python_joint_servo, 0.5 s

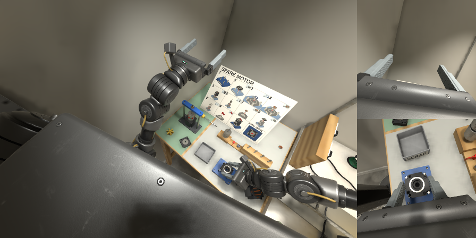R joints 62 43 -120 119 -12 -29 -121, 347 -127 60, 16 55 -82, 96 -27 1, 56. L joints 15 -1 -9 140 -13 -52 -162, 544 138 502, 93 -30 20, -32 -95 7, 110. Torso joints 909. Base. Camera 112 31 750, 48 24 -85, 44 -90 0
right.servo_j([1.085, 0.753, -2.099, 2.082, -0.205, -0.510, -2.104])
right.gripper.move(0.056)
left.servo_j([0.256, -0.015, -0.164, 2.442, -0.221, -0.903, -2.836])
left.gripper.move(0.110)
torso.move(0.909)
base.move(0.000, 0.000, 0.000)

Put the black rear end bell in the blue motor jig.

right.servo_j([1.068, 0.737, -2.117, 2.043, -0.169, -0.494, -2.128])
right.gripper.move(0.046)
left.servo_j([0.258, -0.014, -0.164, 2.441, -0.221, -0.904, -2.834])
